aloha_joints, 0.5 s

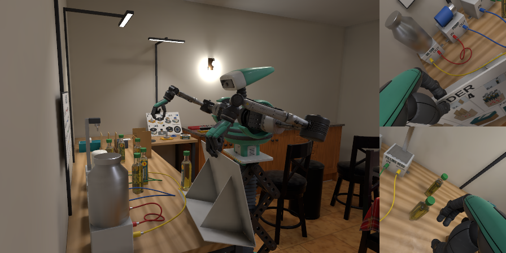R joints 110 89 -83 113 -96 79 -153, 444 -389 351, 0 1 -100, 100 -4 0, 31, tips 15 24 124, 24 70 125, 6 70 125, -10 40 66, -21 39 60. L joints 101 112 -76 131 92 -83 21, 309 413 295, -18 0 -98, -98 -4 18, 0, tips 15 -43 124, 20 -54 125, 9 -55 124, -10 -41 58, -21 -40 52. Torso joints 332. Base. Camera 649 1326 547, -24 -96 -15, -97 24 1
[1.755, 1.959, -1.335, 2.279, 1.600, -1.447, 0.366, 0.00, 0.015, -0.043, 0.124, 0.020, -0.054, 0.125, 0.009, -0.055, 0.124, -0.010, -0.041, 0.058, -0.021, -0.040, 0.052, 1.921, 1.545, -1.456, 1.976, -1.683, 1.378, -2.663, 0.32, 0.015, 0.024, 0.124, 0.024, 0.070, 0.125, 0.006, 0.070, 0.125, -0.010, 0.040, 0.066, -0.021, 0.039, 0.060, 0.332, 0.000, 0.000, 0.000]

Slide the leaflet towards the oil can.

[1.736, 1.770, -1.269, 2.241, 1.528, -1.458, 0.564, 0.00, 0.020, -0.074, 0.107, 0.020, -0.037, 0.118, 0.005, -0.041, 0.117, -0.011, -0.042, 0.057, -0.022, -0.042, 0.051, 1.921, 1.548, -1.456, 1.979, -1.683, 1.378, -2.663, 0.32, 0.015, 0.024, 0.124, 0.024, 0.070, 0.125, 0.006, 0.070, 0.126, -0.010, 0.040, 0.066, -0.021, 0.039, 0.060, 0.333, 0.000, 0.000, 0.000]
